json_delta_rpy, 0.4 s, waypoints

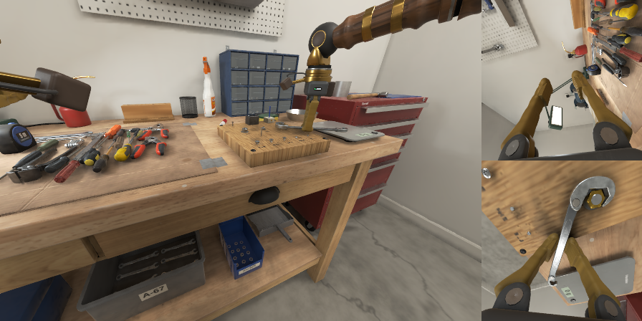R 537 -415 50, 1 0 -100, 80 -60 1, 12. L 460 132 183, 99 14 0, 0 0 -100, 36. Camera 174 -36 171, 82 -36 -45, -40 -92 1

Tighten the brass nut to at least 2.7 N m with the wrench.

{"right": {"position": {"x": -1.1, "y": -1.7, "z": -0.1}, "rotation": {"roll": 0.3, "pitch": 0.5, "yaw": 0.0}, "grip": 0.28}, "left": {"position": {"x": -0.9, "y": -0.5, "z": 0.5}, "rotation": {"roll": 0.0, "pitch": -0.1, "yaw": 0.0}}}
